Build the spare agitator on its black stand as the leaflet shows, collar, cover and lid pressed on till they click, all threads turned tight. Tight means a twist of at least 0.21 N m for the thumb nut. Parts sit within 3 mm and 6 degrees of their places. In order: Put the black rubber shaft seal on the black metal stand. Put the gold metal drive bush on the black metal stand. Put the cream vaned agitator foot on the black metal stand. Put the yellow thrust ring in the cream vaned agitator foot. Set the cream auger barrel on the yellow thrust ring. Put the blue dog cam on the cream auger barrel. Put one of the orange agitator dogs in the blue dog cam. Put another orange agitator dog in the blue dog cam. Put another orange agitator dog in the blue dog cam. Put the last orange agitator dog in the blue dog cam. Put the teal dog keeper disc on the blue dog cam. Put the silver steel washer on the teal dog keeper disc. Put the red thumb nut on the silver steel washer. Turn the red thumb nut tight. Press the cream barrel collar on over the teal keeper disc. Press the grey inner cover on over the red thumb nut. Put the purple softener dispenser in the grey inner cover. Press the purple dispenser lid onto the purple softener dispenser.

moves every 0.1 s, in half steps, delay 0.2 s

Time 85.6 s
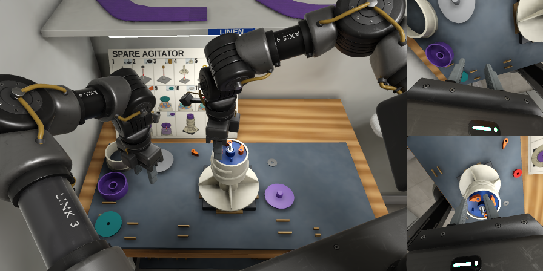C546 R507653383500600498519502598037e567562375 L457673377500600500580500440045e432574328

R607498525 L555498571507500495500
R615522528500504500500e603498536 L566522585512500492500
R613532528500510500505e600506531 L567538592514500491500
R610540523500520500500e596516528 L565548589517500489500
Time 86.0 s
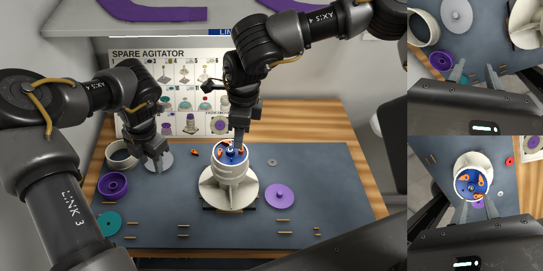C546 R522649386500600499519501598037e581558379 L463669384502600503580500441045e437574332

R606546520500528498509 L564552585517500487500
R602550521500532498500 L562554583517500489500
R594556522500532498500 L557556579514500491500
R578560518502528500500 L551554570512500492500
